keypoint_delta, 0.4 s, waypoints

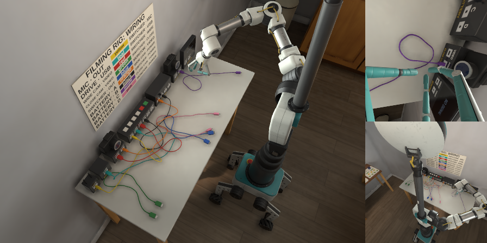R 75 1282 1184, -29 92 27, -67 -40 63, 23, tips 0 -29 167, 11 6 199, -11 6 200. Base. Camera 1367, 0 85 53, 100 0 0

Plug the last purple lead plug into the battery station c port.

R545500485534502512577499544t500500500i500500500m500500500 B500500500
